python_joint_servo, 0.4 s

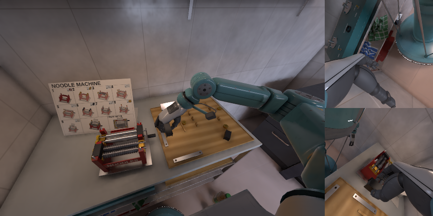R joints 76 54 -69 123 91 -64 -25, 403 -128 982, 10 -1 -99, 5 100 -1, 21, tips 15 28 124, 21 64 125, 5 65 125. L joints -55 20 0 110 0 -35 1, 25 336 610, -38 27 -89, -88 21 43, 96, tips 15 12 123, 21 -106 124, 4 -106 125. Torso joints 299. Base. Head -17 43. Camera 150 -25 1359, 69 -22 -69, -30 -95 0
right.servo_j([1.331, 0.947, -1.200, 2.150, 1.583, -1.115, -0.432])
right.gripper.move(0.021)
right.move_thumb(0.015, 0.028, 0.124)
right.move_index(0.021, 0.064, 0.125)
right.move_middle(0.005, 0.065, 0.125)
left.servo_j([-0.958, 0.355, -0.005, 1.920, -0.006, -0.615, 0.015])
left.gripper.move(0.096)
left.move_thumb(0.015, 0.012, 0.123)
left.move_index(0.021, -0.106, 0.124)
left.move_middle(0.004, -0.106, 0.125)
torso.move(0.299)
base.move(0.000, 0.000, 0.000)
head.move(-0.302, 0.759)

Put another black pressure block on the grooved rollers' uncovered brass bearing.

right.servo_j([1.421, 0.656, -1.238, 2.147, 1.392, -1.172, -0.082])
right.gripper.move(0.007)
right.move_thumb(0.018, 0.049, 0.117)
right.move_index(0.020, 0.051, 0.120)
right.move_middle(0.005, 0.058, 0.122)
left.servo_j([-0.961, 0.355, -0.004, 1.924, -0.005, -0.616, 0.016])
